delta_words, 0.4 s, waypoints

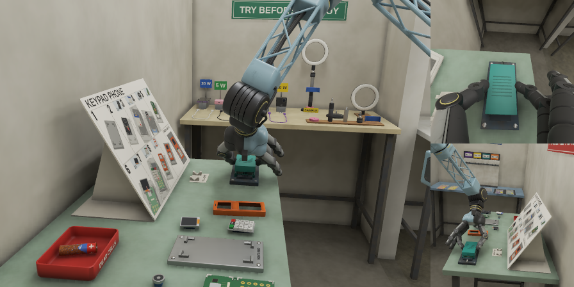R 96 337 1023, 9 71 70, 99 0 -12, 51, tips 0 -39 175, 30 99 175, 0 35 178, -30 95 177. Camera 387, 1 27 96, 100 -2 0

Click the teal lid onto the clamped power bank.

R down 11 close 15t500533488i500500500m500450477r500500500
